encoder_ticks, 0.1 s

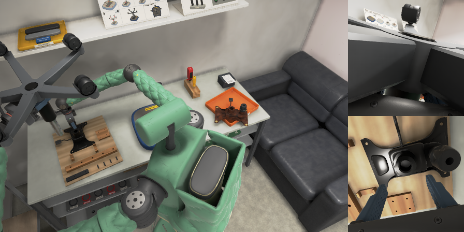R joints 95 26 -111 74 -80 72 -11, 951 -133 953, 0 0 -100, 83 -56 0, 68. L joints 82 55 -33 121 143 -44 -19, 533 153 1637, -4 -100 7, -100 4 0, 49. Torso joints 730. Base. Camera -240 517 2251, 33 -59 -74, -89 -46 -3
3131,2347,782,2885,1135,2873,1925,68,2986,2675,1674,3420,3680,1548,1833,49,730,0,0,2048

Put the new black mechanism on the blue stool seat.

3130,2349,782,2886,1135,2871,1924,68,2995,2672,1669,3417,3677,1547,1838,40,731,7,4,2059
